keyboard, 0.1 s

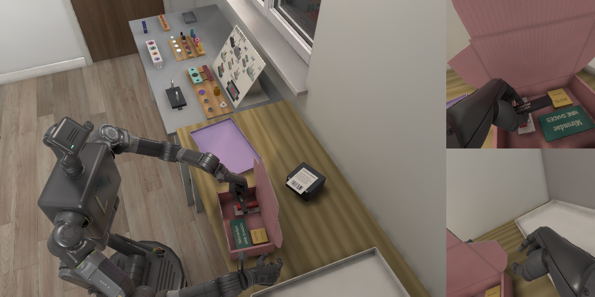R 148 1220 516, 27 55 79, 95 0 -32, 14, tips 15 26 124, 15 67 125, 7 43 74, -10 40 66, -22 39 59. L 46 1294 818, 15 89 -44, -96 1 -30, 6, tips 15 -31 123, 16 -60 125, 7 -45 63, -10 -42 56, -22 -42 51. Base. Camera 2304, -2 76 65, 100 2 0

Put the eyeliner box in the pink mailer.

L> d2 f1 s22 e1 x6
